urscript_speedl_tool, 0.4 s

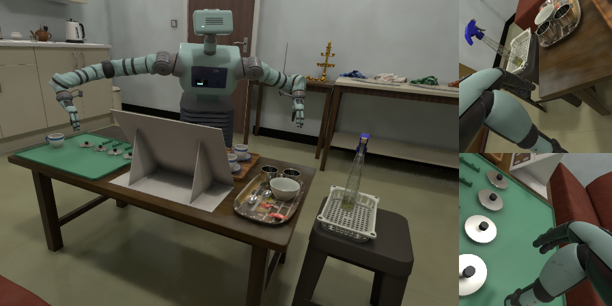R -676 383 1223, 1 100 0, 63 -1 -78, 71, tips 13 -2 105, 18 81 106, 3 81 105. L 344 332 1325, 0 100 0, -10 0 100, 81, tips 13 11 103, 18 -89 104, 3 -89 105. Base. Camera 497, 2 36 93, 100 -6 0

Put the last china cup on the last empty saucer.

speedl(in_tool([-0.136, -0.111, 0.006, 0.01, 0.00, 0.59]), a=5) # right
rq_move(31) # right
set_thumb([0.000, 0.000, 0.000]) # right
set_index([0.000, 0.000, 0.000]) # right
set_middle([0.000, 0.000, 0.000]) # right
speedl(in_tool([0.000, 0.000, 0.000, 0.00, 0.00, 0.00]), a=5) # left
rq_move(0) # left
set_thumb([0.000, 0.000, 0.000]) # left
set_index([0.000, 0.000, 0.000]) # left
set_middle([0.000, 0.000, 0.000]) # left
set_base([0.000, 0.000, 0.000])
